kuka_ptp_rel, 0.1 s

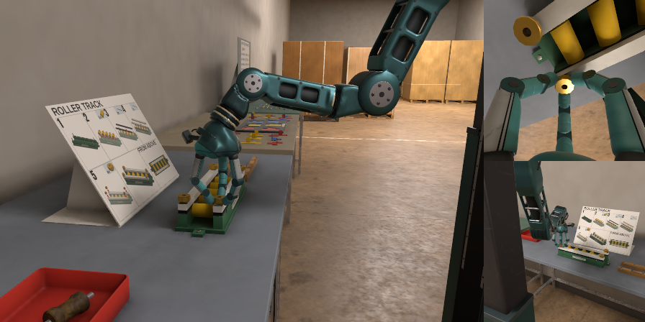R joints -9 17 84 11 -63 163, 533 95 78, 0 0 -100, -91 -42 0, 22, tips 0 -19 152, 16 9 151, -17 10 152. Torso joints 826. Base. Camera 443 895 349, 5 -97 -23, -100 -5 0

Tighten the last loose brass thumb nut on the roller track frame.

PTP_REL {A1 0.29, A2 0.06, A3 -0.10, A4 1.42, A5 -0.50, A6 -2.25}
GRIP(22.9)
